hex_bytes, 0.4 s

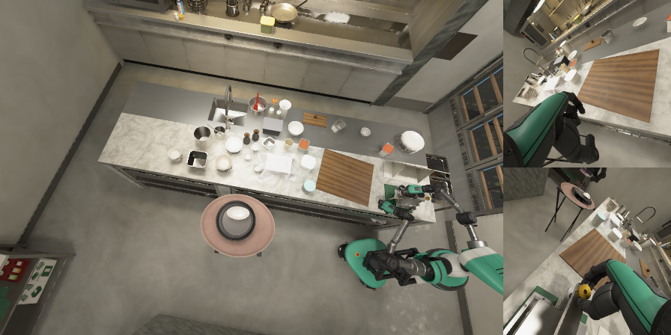R 1410 1694 458, 1 100 0, -99 1 16, 21, tips 16 28 124, 24 65 125, 6 64 125, -10 40 59, -21 40 54. L 1100 1595 317, -1 100 0, 50 0 -87, 26, tips 16 -18 106, 17 -76 107, 6 -43 74, -10 -40 66, -21 -39 59. Base. Camera 1925, 5 93 37, 100 -5 0

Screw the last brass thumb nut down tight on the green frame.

8098017FC7FE804A3BF0680C8287E68007E77F38017E77F48028087ED7FB80B7EE800800800800800800B9E800800800800800800800800800800800800800800800800800800
